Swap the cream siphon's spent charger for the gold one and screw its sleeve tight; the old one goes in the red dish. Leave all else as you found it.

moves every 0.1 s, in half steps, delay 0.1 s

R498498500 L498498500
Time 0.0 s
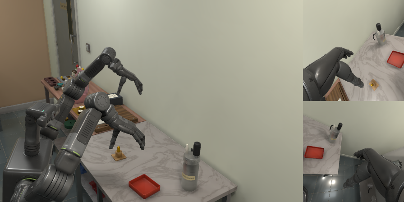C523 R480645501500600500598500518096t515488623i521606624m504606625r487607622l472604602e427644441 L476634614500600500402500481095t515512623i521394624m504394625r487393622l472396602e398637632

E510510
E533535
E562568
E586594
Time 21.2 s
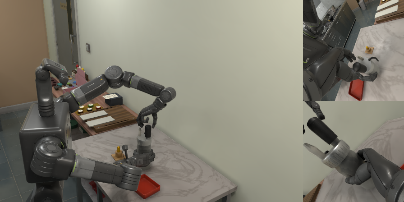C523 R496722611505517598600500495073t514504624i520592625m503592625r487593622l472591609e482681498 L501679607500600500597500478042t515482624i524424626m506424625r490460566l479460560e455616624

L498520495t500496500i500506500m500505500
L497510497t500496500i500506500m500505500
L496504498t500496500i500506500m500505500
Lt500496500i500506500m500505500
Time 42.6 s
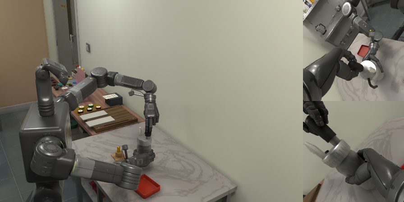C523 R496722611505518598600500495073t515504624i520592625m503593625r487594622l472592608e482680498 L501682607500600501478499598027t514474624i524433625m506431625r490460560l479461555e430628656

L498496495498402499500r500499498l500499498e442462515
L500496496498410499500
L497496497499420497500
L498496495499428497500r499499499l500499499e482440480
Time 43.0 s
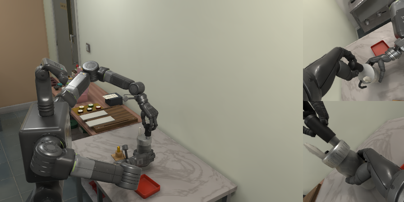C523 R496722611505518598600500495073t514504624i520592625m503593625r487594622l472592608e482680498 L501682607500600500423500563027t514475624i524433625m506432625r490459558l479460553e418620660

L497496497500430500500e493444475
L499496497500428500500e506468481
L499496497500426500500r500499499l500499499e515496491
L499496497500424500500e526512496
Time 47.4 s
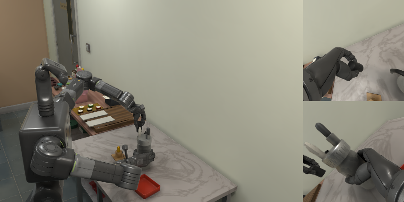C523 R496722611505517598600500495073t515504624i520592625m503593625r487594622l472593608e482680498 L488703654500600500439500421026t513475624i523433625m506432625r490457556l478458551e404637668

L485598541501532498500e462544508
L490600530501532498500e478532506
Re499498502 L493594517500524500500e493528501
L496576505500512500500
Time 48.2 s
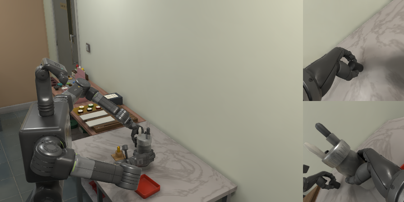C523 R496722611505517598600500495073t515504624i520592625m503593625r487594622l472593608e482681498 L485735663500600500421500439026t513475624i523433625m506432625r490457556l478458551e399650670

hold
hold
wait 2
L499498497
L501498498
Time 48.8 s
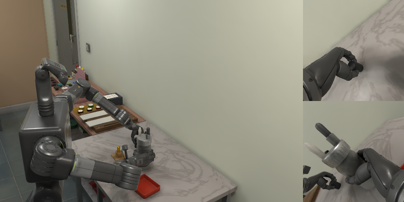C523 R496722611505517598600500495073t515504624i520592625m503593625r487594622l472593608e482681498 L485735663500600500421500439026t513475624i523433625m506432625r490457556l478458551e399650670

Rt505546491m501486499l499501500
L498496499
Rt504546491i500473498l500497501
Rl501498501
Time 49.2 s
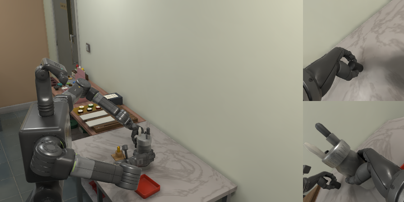C523 R496722611505517598600500495073t515504624i520592625m503593625r487594622l472593608e482681498 L485735663500600500421500439026t513475624i523433625m506432625r490457556l478458551e399650670

Rt504544493i500474499m501487499r501493500l501495502 Lt501484496i499509498
R499498497t502522499i500488501m501494500r500497500l500498501 Lt501492498i500504499m500504498
R499498497500498500500t501500500i500500501m500500501r500501500l500501500 L499498497501498498500t500501500i500499500m500499500
Rt500499500i500501500m500501500l500502499 L499496497
R498496495t501499500i500501500m500502500r500502500l500503499 L499494497500500500500t500501500i500498500m500498500
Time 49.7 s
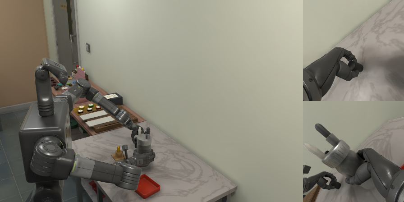C523 R496722611505517598600500495075t514502624i520593626m503593626r487594621l472592608e482681498 L485735663500600500421500438028t513476624i524433625m506431625r490457556l478458551e399650670

Rt501500500i500502500m500502500r500502500l500503499 L499482497500502500500t500502500i500498500m500498500
R498498495t501498500i500503500m500503500r500504500l500504499 L499462497t500503500i500497500m500497500
Rt501490500i500506501m500508500r500508500l500507497 L500436496500504500500t501506500i500493500m500494500r500501502l500500502
R498500495500502500500t501487499i501510499m500511500r501510500l500508496 L499412493500508500500m500495500r500502506l501502505
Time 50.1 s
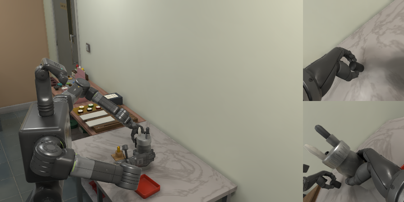C523 R496721611504517598600500496080t514500624i520596626m503596626r487597622l472596607e482680498 L485732663500600500421500439033t513478624i524430625m506428625r490457556l478458551e397649670

R499498493t501491499i501507499m501508500r501507500 L502398486500510500500r500501504l500502503
Rt500498500i501503500m501502500r501502500 L504394476500514500500t501501500r500501506l501502505
R499496487r500498500 L508396466500516500500r500501505l500500503
R498494478r500498500 L511398459500518500500r500501505e496480498
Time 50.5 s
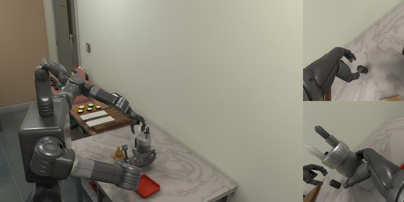C523 R496721610505517598600500495096t515488623i521605624m504605626r488606622l472603603e482680497 L486714661501600500417500444043t514483624i524424625m506423625r490459561l478460555e391647670

R496488462 L514402452500516500500r500500502l500500502e508474497
R496484446 L515406443499516502500r500500501l501501502
R497482425500498500500 L515410439499516502500
R498472410500494500500 L516412435500518500500
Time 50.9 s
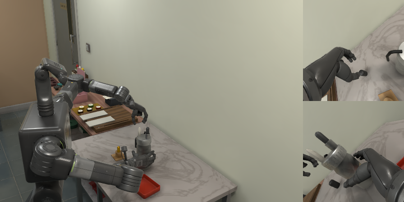C523 R495720604505518598600500495096t515490623i521602625m504604626r488604622l472603603e484679491 L488694652500600500411500454043t515483624i524424625m506423625r490460565l478461559e393642670

R516472414500484500500 L518418432500516500500
R546474432503472499500 L520424426500516500500
R573478459503464499500 L522430420500516500500
R586484480500462500500 L524440417500516500500
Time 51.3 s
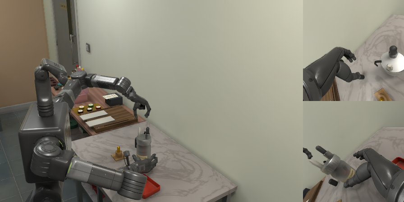C523 R499715588495517598600500505096t515490623i521602625m504604626r488604622l472603603e487671474 L492678638500600500406500465043t515483624i524424625m506423625r490460566l479461559e400636669

R585490494500466500500e500488485 L523456419500514500500e552460480
R577494497498472499500e504484510 L520474426500514500500
R566494502498476499500e510472534 L518488432500512500500
R563492500500476500500e512466548 L514500434500510500500
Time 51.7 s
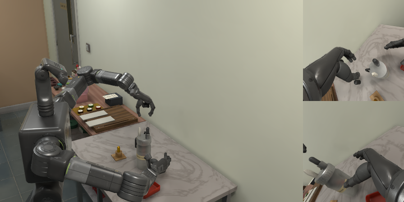C523 R515713585472517595596500528096t515490623i521602625m504604626r488604622l472603603e488668469 L497669622500600500403500475043t515483624i524424625m506423625r490460566l479461559e411628665

R563492500500474500500e511466567 L514512434500510500500
R555492497499476502500e505478565 L512522444500510500500
R539490499499482502500e500490552 L510520461498508499500
R521496496499490502500e499506528 L504516476
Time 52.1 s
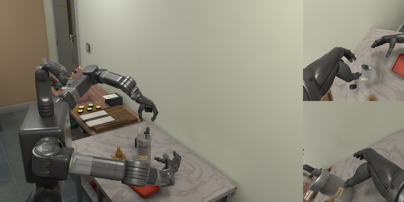C523 R527712585456518588590499544096t515490623i521602625m504604626r488604622l472603603e490661481 L501671610500600500402500482043t515483624i524424625m506423625r490460566l479461559e419626661

R508496497e498506510 L501506487
Re500510500
L497498497
hold
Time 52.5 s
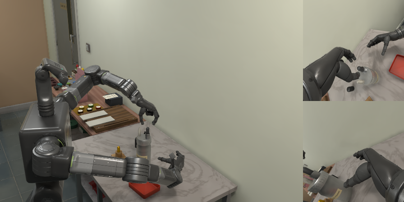C523 R530711585452518586587500549096t515490623i521602625m504604626r488604622l472603603e490662484 L501673607500600500401500484043t515483624i524424625m506423625r490460566l479461559e421626660

R499496497
hold
Lt500498500i500503500m500502500
L498508499t500495500i500505500m500505500
L497522501i500505500
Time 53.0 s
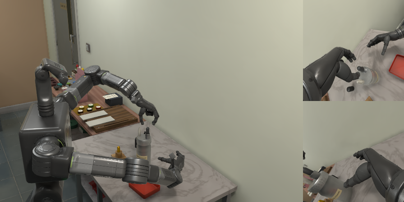C523 R530711585452518586588500548096t515490623i521602625m504604626r488604622l472603603e490662483 L501674607500600499401500484043t515482624i524424625m506424625r490460566l479461559e421626660

L495536502t500496500i500505500m500505500
L496538500t500496500i500505500m500505500
L496534498t500496500i500505500
L499524497t500496500i500505500m501505500
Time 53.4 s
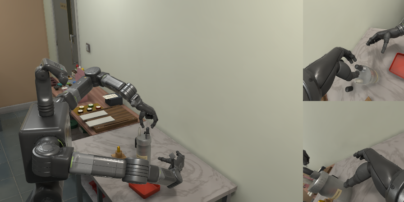C523 R530711585453518586588500548096t515490623i521602625m504604626r488604622l472603603e490662483 L501680608500600499401500484031t515477624i524431626m506430625r490460566l479461559e421629661

L499514497t500496500i500506500m501505500
L499506497t500496500i500506500m500505500
Lt500496500i500506500m500505500
Lt500495500i500506500m500505500
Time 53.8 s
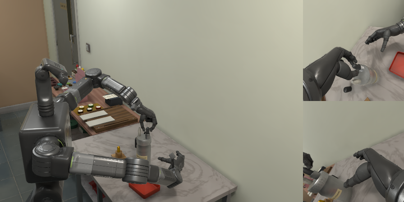C523 R530711585453518586588500548096t515490623i521602625m504604626r488604622l472603603e490662483 L501684608500600500401500484020t515472624i524438626m507436625r490460566l479461559e421631661

Lt500496500i500506500m500505500
Lt501500500i500501500m500505500
Lm500505500
Li499500499m500505500
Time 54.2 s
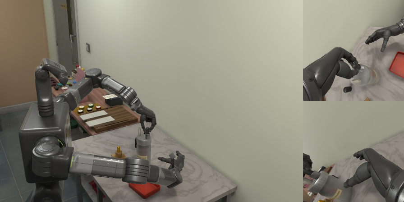C523 R530711585453518586588500548096t515490623i521602625m504604626r488604622l472603603e490662483 L501684608500600500401500484013t515470625i524442626m506442625r490460566l479461559e421631662

Lt500493499i499505499m500501500
L497496497t500488497i499507498m500501498r500499498l500500498
L497482497t500487497i499507498m499501498r500500497
L497464497502502501500i499507498m499504498l501500497
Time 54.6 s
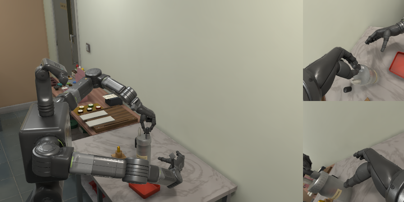C523 R530711585453518586588500548096t515490623i521602625m504604626r488604622l472603603e490662483 L501684608500600500401500484011t515470625i524443626m507443626r490460565l479461559e421631662

L498436495504502500500m499505498r500500497e499468493
L498418490509504499500i498507498r500500497l501499497e504458486
L496432462516508498500t502489497r500500497e524454473
L494470430522514498500
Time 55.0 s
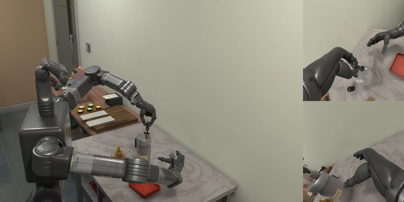C523 R530711585453518586588500548096t515490623i521602625m504604626r488604622l472603603e490662483 L501671607501600504401501486010t514469624i524443626m506443625r490460561l479460555e423623659

L495520413526514500500i499508498m500505498r500500497l500500498
L494556415529514499500t502488497i499508497l500500498
L494580422529514499500r500499497l500500498
L493584428527516498500t503488497m500506497l500499498e580504432
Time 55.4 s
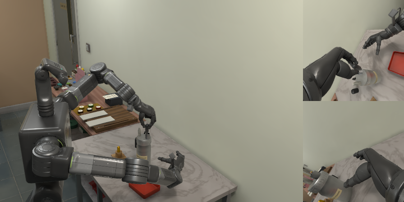C523 R530711585453518586588500548096t515490623i521602625m504604626r488604622l472603603e490662483 L500675593502598519400503495010t514469624i525444626m506443625r491460558l479460553e434620651

L492586432526516500500t503487496e582512423
L491588433527516498500r499499499e581520415
L493592434527514498500l500499500e580530408
L493594439527514498500r499498499
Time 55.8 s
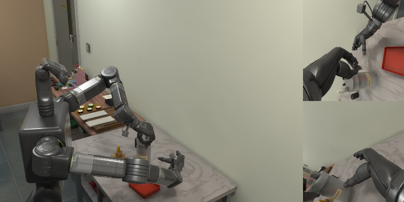C523 R530711585453518586588500548096t515490623i521602625m504604626r488604622l472603603e490662483 L499692580506593537400503507009t514469624i525444626m506443625r490459557l479459551e450622636

L494594441527514498500
L493594445527516498500e557570409
L494586452524514499500e543580427
L495574461520512500500e530586443
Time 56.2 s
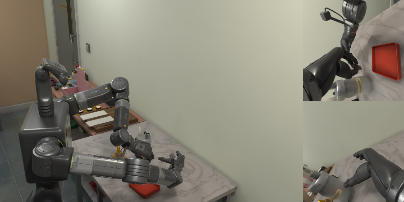C523 R530711585453518586588500548096t515490623i521602625m504604626r488604622l472603603e490662483 L499711569511584553401502517009t514469624i525444626m506443625r490457556l478458551e464632617

L496554474515508500500e516570466
L496534483510506498500e508546480
L497518492e504526486
Le501506498
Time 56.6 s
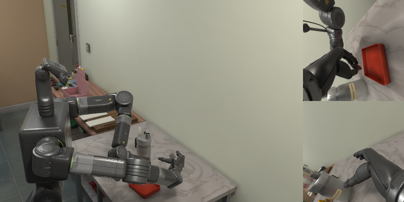C523 R530712585452517586588500548096t515490623i521602625m504604626r488604622l472603603e490662483 L498723563515577562403500524009t514469624i525444626m506443625r490457556l478458551e468646608

L498498499500500500500
Lt504487496i497508497
hold
hold
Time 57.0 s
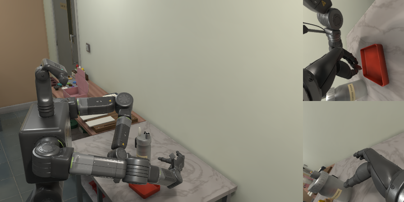C523 R530711585453518586588500548096t515490623i521602625m504604626r488604622l472603603e490662483 L498724563515577562403500524009t514469624i525444626m506443625r490457556l478458551e468647607

hold
L498498504
Li498509497
Lt502486496
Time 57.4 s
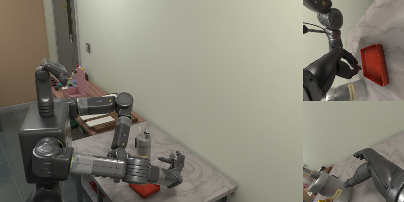C523 R530711585453518586588500548096t515490623i521602625m504604626r488604622l472603603e490662483 L498724563515577562403500524010t515469624i524443626m506444625r490457556l478458551e468647608

L497498501i498510497
hold
hold
L496514498
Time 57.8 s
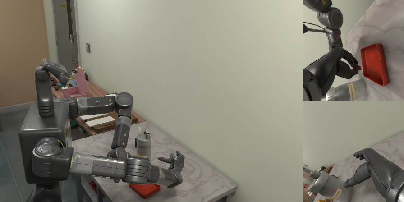C523 R530711585453518586588500548096t515490623i521602625m504604626r488604622l472603603e490662483 L498724563515577562403500524010t515469624i524443626m506444625r490457556l478458551e468647608

L494530498t502489497i498508497m500504498
L494538498i499507497e499544497
L494534498t502491498m500503499e496550505
L494528498e496540505
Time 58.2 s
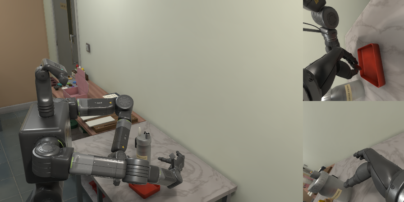C523 R530711585453518586588500548096t515490623i521602625m504604626r488604622l472603603e490662483 L498729563515577562403500524010t515469624i524443626m506444625r490457556l478458551e468652607

L495520496t502492498r500500501
L495516491i498506498l500500501
L494516484
L494520482m500502499r500500501
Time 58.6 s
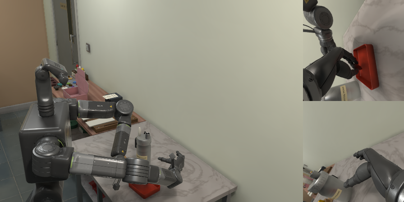C523 R530711585453518586588500548096t515490623i521602625m504604626r488604622l472603603e490662483 L497734562515577562403500524010t515469624i525444626m506444625r490457557l478458551e468658607

L494522484l501501501
L496520490
L496516494t501492498i499506498
Lt501493498r500501501l500500501
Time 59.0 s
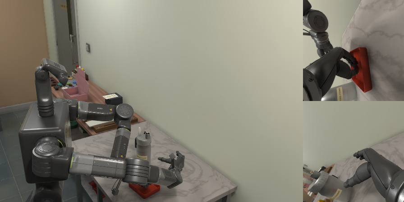C523 R530711585453517586588500548096t515490623i521602625m504604626r488604622l472603603e490662483 L496739558515576563403500524011t515469624i524443626m506443625r490458558l479459553e468662603

L498502499
Li499505498r500501501
Lt501493499r500500501
hold
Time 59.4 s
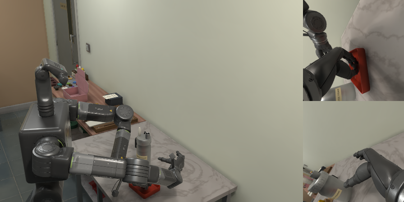C523 R530711585453518586588500548096t515490623i521602625m504604626r488604622l472603603e490662483 L496740558516576563403500524011t515470624i524443626m506443625r490459559l478459553e468663603

Lt501496500i499503500m500501500
L497498501500498500500t500500499i500500501m500499500r500500499
Lt500501500i500499500
L497496501500500500500t500502499i500499499m500498500
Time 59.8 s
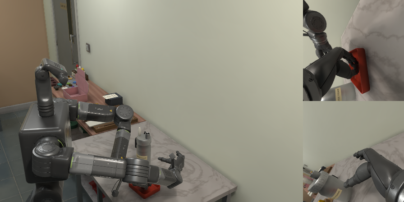C523 R530711585453517586588500548096t515490623i521602625m504604626r488604622l472603603e490662483 L496740558515576563403500523012t515470625i525443627m506443625r490458559l478459554e468663603

L497484501t500502500i500498499m500497500
L500462500t500503500i500497500m500497500
L499434502498496499500t500507500i500488500m500490500r500500502l500500502e504460512
L498408504495488496500t500512500i499484500m500485501r500501505e503448519
